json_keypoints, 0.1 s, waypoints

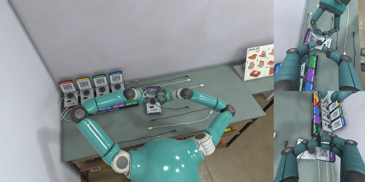R 492 -91 244, 45 70 -55, 77 1 64, 5, tips 0 -12 128, 12 10 131, -12 9 131. L 467 -17 312, 35 -57 -74, -92 -8 -38, 13, tips 0 15 145, 12 -15 146, -12 -15 146. Base. Camera -257 201 1388, 58 -12 -80, -21 -98 -1
{"right": {"points": [438.1, -174.9, 310.7, 482.3, -90.9, 236.3, 501.4, -90.6, 252.1], "thumb": [0.0, -12.0, 128.3], "index": [11.5, 10.1, 130.7], "middle": [-11.5, 9.4, 131.0]}, "left": {"points": [425.3, 51.7, 401.3, 452.1, -18.5, 306.2, 482.9, -15.8, 318.8], "thumb": [0.0, 15.2, 144.6], "index": [11.5, -15.3, 145.8], "middle": [-11.5, -15.2, 145.8]}, "base": [0.0, 0.0, 0.000]}

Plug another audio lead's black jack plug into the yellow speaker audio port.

{"right": {"points": [439.0, -175.0, 311.6, 484.6, -91.1, 238.2, 500.0, -90.8, 250.9], "thumb": [0.0, -5.0, 124.2], "index": [11.5, 2.3, 126.0], "middle": [-11.5, 2.7, 127.4]}, "left": {"points": [443.2, 51.0, 396.4, 459.0, -25.5, 303.3, 495.6, -19.5, 312.5], "thumb": [0.0, 18.5, 145.6], "index": [11.5, -16.6, 146.5], "middle": [-11.5, -17.1, 146.4]}, "base": [0.4, 0.0, 0.001]}
